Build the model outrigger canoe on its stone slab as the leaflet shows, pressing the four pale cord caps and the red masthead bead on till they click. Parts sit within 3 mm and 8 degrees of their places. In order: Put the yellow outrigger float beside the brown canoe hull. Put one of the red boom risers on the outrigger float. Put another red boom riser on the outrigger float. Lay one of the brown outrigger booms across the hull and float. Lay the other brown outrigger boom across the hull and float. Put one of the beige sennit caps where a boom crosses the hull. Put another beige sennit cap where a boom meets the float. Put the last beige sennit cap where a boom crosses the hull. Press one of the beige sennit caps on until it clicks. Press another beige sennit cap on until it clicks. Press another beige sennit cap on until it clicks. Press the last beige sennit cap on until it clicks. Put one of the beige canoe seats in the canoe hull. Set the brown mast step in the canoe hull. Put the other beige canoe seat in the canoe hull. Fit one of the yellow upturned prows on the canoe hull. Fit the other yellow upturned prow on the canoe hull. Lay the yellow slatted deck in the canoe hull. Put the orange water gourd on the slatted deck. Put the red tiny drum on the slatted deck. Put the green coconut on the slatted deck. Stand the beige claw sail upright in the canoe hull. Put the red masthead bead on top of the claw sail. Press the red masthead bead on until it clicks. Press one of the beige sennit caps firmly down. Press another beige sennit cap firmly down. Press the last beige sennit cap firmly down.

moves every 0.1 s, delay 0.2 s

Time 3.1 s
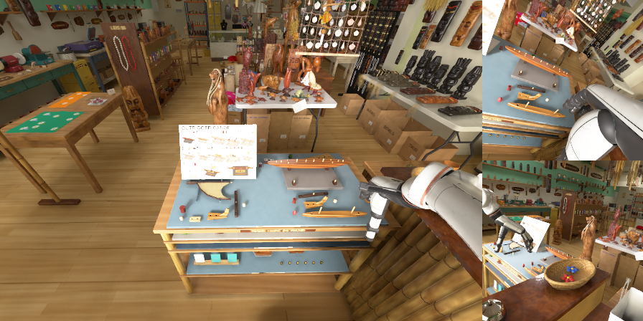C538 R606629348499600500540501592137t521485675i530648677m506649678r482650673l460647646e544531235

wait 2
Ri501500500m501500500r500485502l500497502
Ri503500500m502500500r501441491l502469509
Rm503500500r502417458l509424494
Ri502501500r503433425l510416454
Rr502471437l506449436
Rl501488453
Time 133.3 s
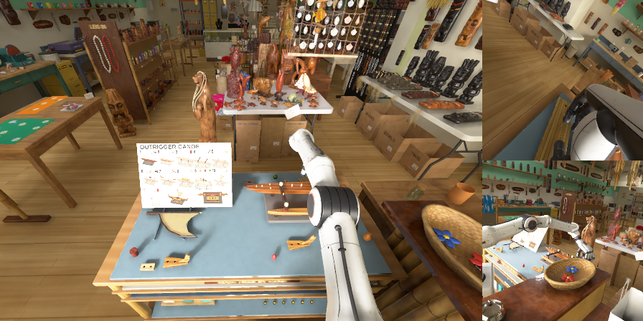C538 R597674442499600501598500522022t524536655i524595657m508562605r486557594l470556585e557592327

R451500493499508500500t500501499i500497499m501500500r500500499l501500499
R458502494499507501500t500503499i501494499m501500496r500501496l500501497
R472506495499504501500t500499500i500499500m500500501r499500500l500500501
R485508496499502500500t500502500i500498500m499500500r499500500l500500501
R495506497t500499501i499503501m500500503r500500503
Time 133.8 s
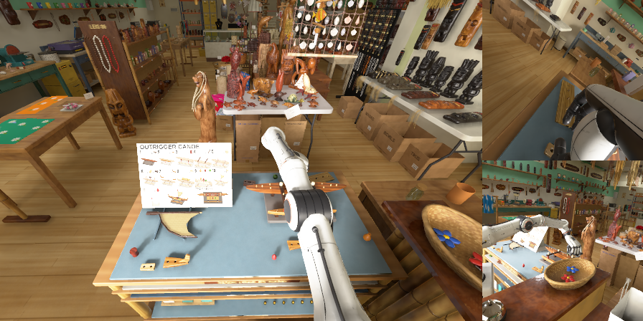C538 R572673440500600501600500507017t524539654i524593656m509562605r486557593l470556584e544599329

Rl500500501
hold
hold
R501499498500500501500
hold
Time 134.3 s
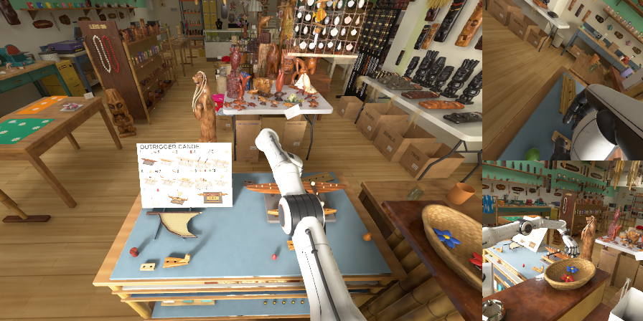C538 R566676439500600500600500504017t524540655i524593657m509561606r486557594l469556585e542603330

R500501498
R500505498
R500510498
R501515498
R501515499
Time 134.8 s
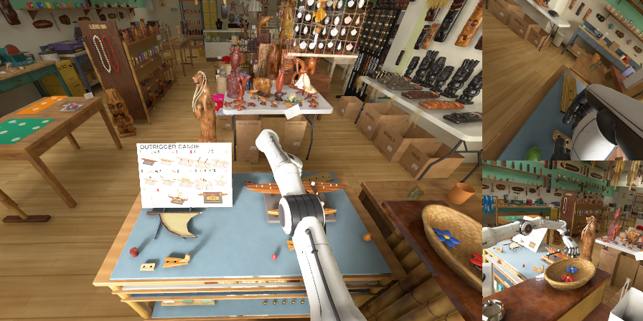C538 R566678439499600500600501504017t524540655i524593657m509561606r486557594l469556585e542603330

R501511499
R500505499l501500500
hold
hold
hold
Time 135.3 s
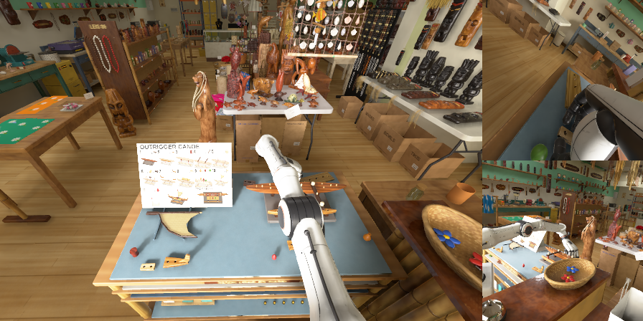C538 R566684439500600499600500504017t524539655i524594656m509561606r486558594l470556585e542606330

Rt501505500i501495500
hold
Rt500504500
Rt500502500i500495500
Ri500495500
Rt500502500i500495500
Rt500503500i500499500
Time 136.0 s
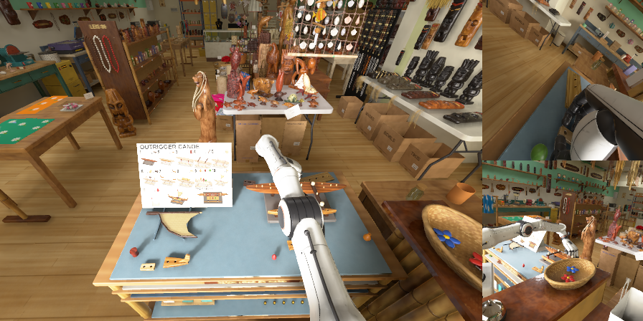C538 R566684439499600499600501504009t525545655i525587656m509561606r486558594l470556585e542606330

Rt500501499i500498499m500500499r500500499l500500499
Rt500504498i501495498m500500496r500500496l500500497
Rt501507496i502492496m500499495l501500496
R501499499500499500500m500500495r500500496l501501496
R502499500500497500500t501508497i501492497m500500495r500500496l501501496
R504498502501493500500t501507498i501493498m500500495r500500496
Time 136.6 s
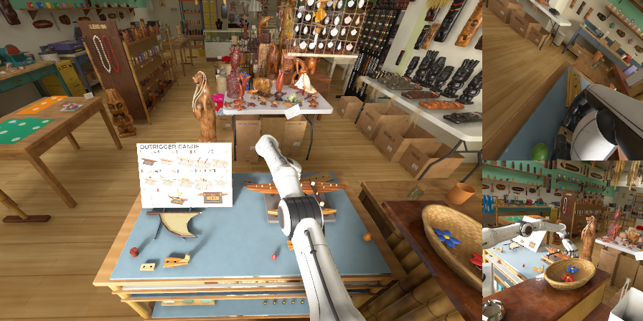C538 R566684439499600499600501504006t525546654i526585656m509561602r486557591l470556582e542606330

R506498505501489500500t500504499i500496499m500500496r500501496l500501497
R507498506501486500500m500500496r500501496l500501497
R507498507501484500500i500495498m500500496r499501496l500501497
R508498507501484500500t501506498i501495498m500501496r499501496l500501497
R507498507501483500500t501507498i501494498l500501497
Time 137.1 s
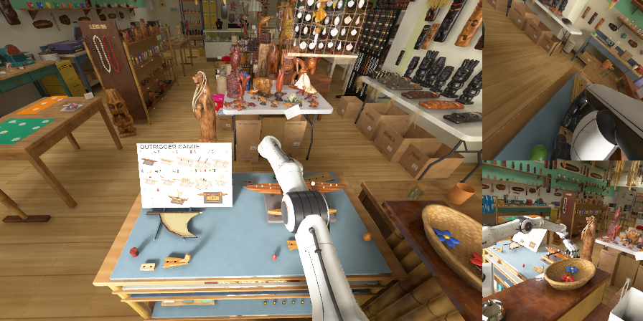C538 R568684441500600499598501520006t524546654i525584656m509561594r486558585l470558576e543598329

R507498507501484500500t501508497i501493497m500502498r500502498l500501498
R507498506501487500500i501492497m500502498r500502498
R505498504501490500500t501508497
R503498503501493500500t501509497i501491496r499501499
hold
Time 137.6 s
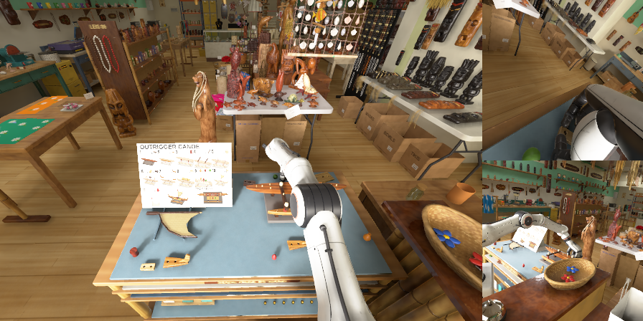C538 R571684445500600499588501548006t524546654i525584656m509564590r486560580l469559573e547589326

R502498500501499501500t501508497i501493497
Rt501505498i501495498r500501499
R501499499t501504499i501496499r500501500
Rm500500501
hold
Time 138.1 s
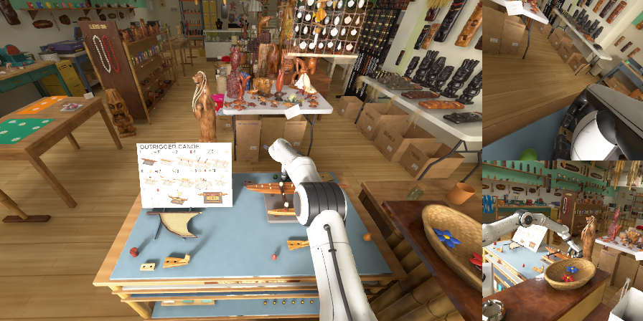C538 R572684446499600500584501554007t525546654i525584657m509564589r485561579l469559572e548587326

Rt500503499i500497499
Rt500501499i500499499
Rt500499500i500501500m500500499
Rt500499500i500501500
Rt500498500i500502500
Rt500497500i500503500
Rt500494501i499507500m500499503r500499502l500499502
Rt500495500i499509500m500499508r500500505l500500504
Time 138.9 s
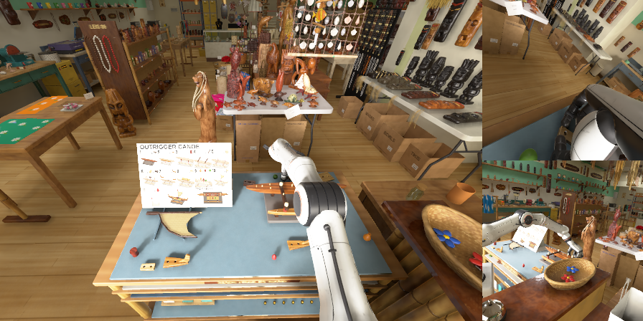C538 R572684447499600500584501553009t525544655i525585657m509564589r486561580l469559572e548587326

R501498498t500498500i499508500m500499508r500497508l500499505
Ri499506500m499500509r500499505l501497508
Ri499502500m499499508l502497505
Ri500498500m500499506r500500503l501498504
Rm500499504l501500502
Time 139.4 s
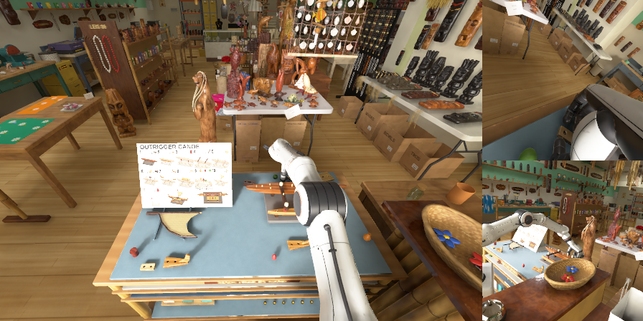C538 R572684446499600500584501553019t524539655i524596656m509563598r486559587l469557579e548587325

R500499499i501497500m500500502r500500503l500500503
Ri500498500r500500503
R500497499t499496500i499503500
R501490499500499500500t498491503i498510503r500499502l501500500
R501483499500497500500t495490507i498510506
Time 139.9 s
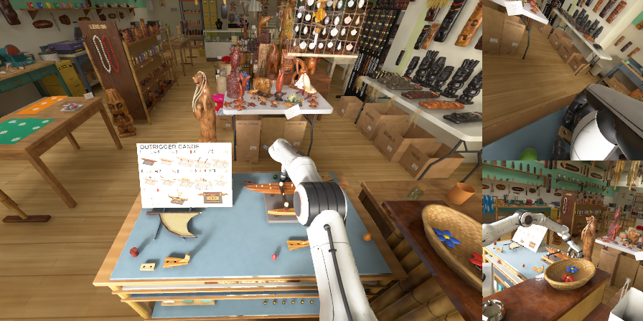C538 R572684446499600500585501553017t524539655i525594656m509562605r486559591l469556584e548587326

R501482498500491500500r500499501
R501484497500486500500t497498503
R501487497500483500500t499499501
R501490498501481500500
R501493498501481500500t502499500
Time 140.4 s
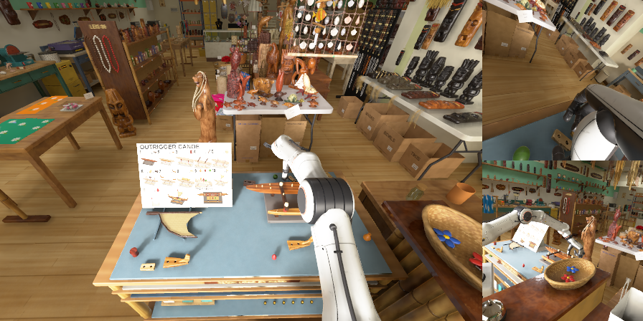C538 R573677446500600499577500564033t519529662i522605662m509562605r486557594l470556584e549581323

R502495497500481501500
R502496498500481501500
R502496498501482501500
R501496498501482501500t501500500
R502497497500482501500
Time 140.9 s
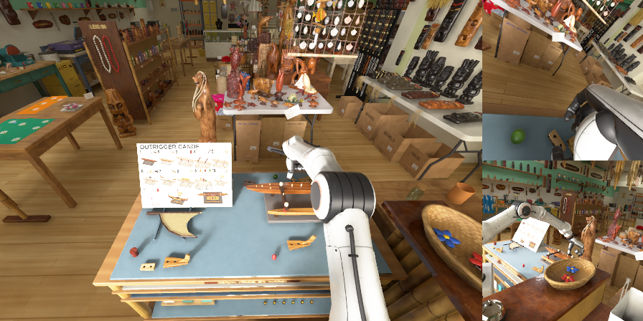C538 R573674446501600499550501587034t521528662i522605662m509562605r486557594l470556584e554573318

R503497498500482501500
R502497498501482501500
R501497498501481501500
R501497497500481502500
R502497497500482502500
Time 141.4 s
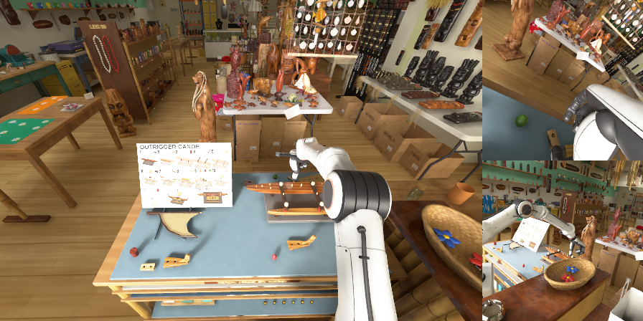C538 R573673445501600499517500599034t522528662i522605662m509562605r486557594l470556584e559570316

R502497498500482502500
R501498498500481501500
R501499498500481501500
R501499498500482502500
R502499498500482502500
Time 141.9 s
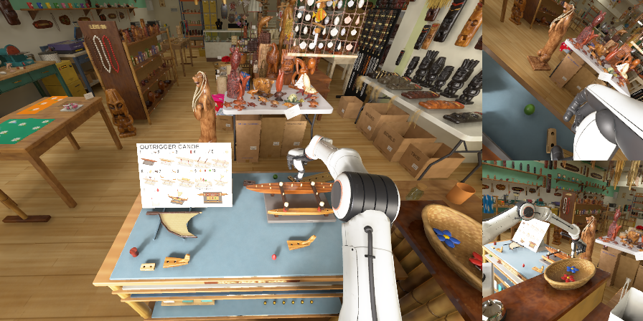C538 R574672444501600500482501598034t522528662i522605663m509562605r486557594l470556584e564573317

R501501498500483502500
R501503498500486501500
R501505498500490501500
R500506498500494501500
hold
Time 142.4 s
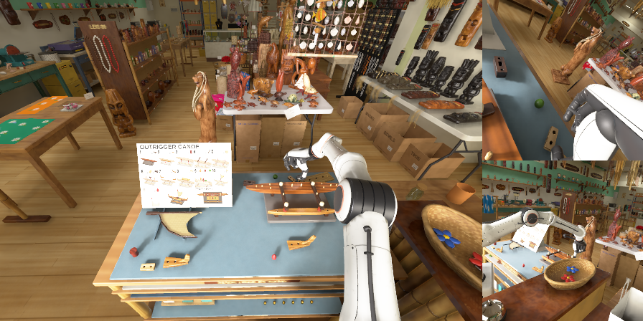C538 R574673444501600500451500587034t522528662i522605662m509562605r486557594l470556584e569581321

R500500499500499501500
hold
hold
hold
hold
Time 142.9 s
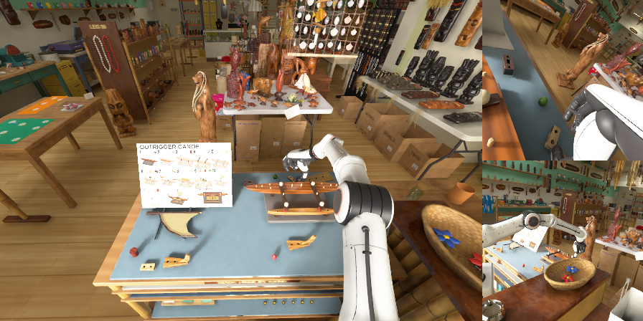C538 R574674444500600500446500584034t522528662i522605663m509562605r486557594l470556584e570585322

R501504498
R501509498
R500515498
R500517499
R500515499
R501509499
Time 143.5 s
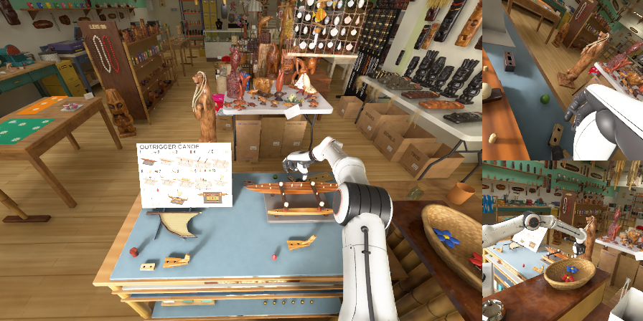C538 R574679444499600500446500584034t522528662i522605663m509562605r486557594l470556584e571586322

R500506498
hold
R500506499i500500501
hold
Rt499500501
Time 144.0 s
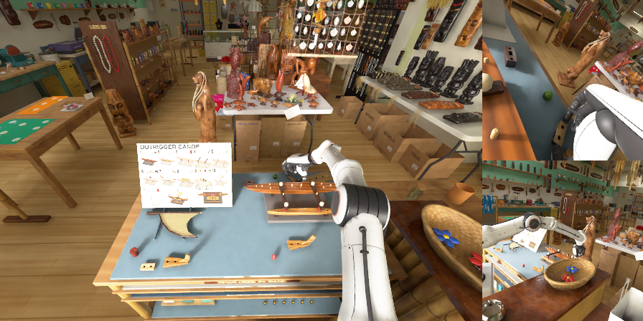C538 R574682444500600500446500584034t522528661i522605662m509562605r486557594l470556584e571588323

Rt500503496i500498495
R500506498500500500500t501506494i501496494
Ri501496495
Ri501496498
Rt499499503i500499500
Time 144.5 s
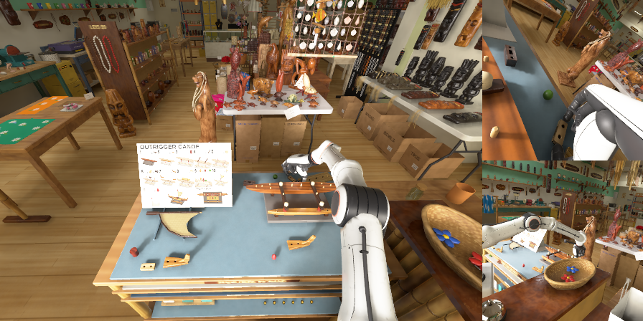C538 R574682444500600500446500584032t523529659i523603660m509562605r486557594l470556584e571589324

Rt499503503i500496500m500500496r500500497l500500497
Rt500508501i501493498r500500496l501500496
Rm500500495r500500496
Rt501510495i501491497m500500495r500500496l501501496
Rt501510494r500500496
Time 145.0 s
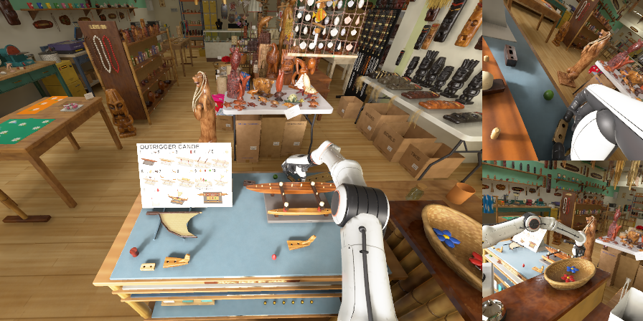C538 R574683444500600500446500584028t523532658i523599657m509562603r486557592l470556583e571588323

Rm500500496r500501496l501501497
Rm500500496r500501496l500501497
Rm500500496r500501496l500501497
R500498499m500500496r500501496l500501497
R501492499m501501496l500501497
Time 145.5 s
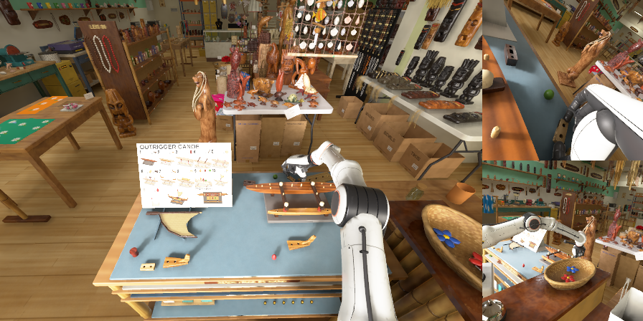C538 R574684444500600500446500584026t523533655i524599656m509562595r486558585l470557577e571588323

R501483498r499502498
R502471497500501500500t501508498m500502498r499502498l500501499
R504464494500503500500
R508461491500505500500
R512462486500506500500
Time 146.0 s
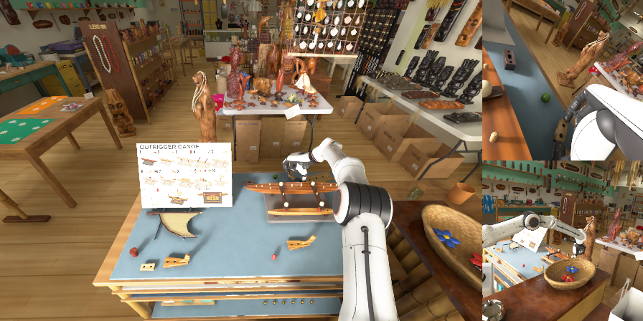C538 R574677443500600500447500585027t523533655i523599657m509563590r486560580l469559573e570585322

R519465479500510500500
R524470474500513501500
R528479469500515501500
R531488467500517500500
R531494465499518500500
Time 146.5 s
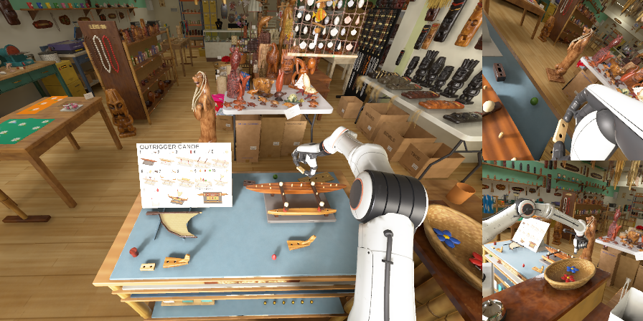C538 R582658435499600501461499592027t523533655i523599657m509564589r486560580l469559572e570566311

R531498466499517500500
R528506470499515499500
R522512476499512499500
R513514485499507499500
R506512492499503499500
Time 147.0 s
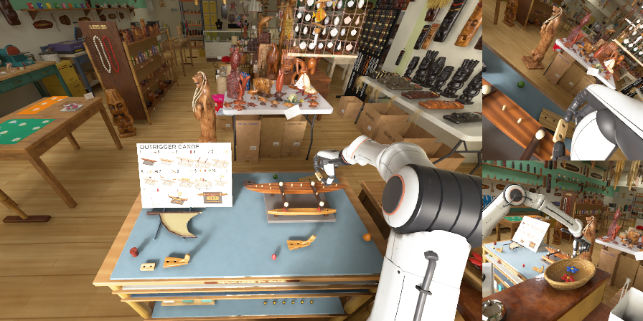C538 R598656418499600502492498600027t523533655i523599657m509564589r486560580l469559572e571551296

R501507497
R500502499
hold
hold
hold
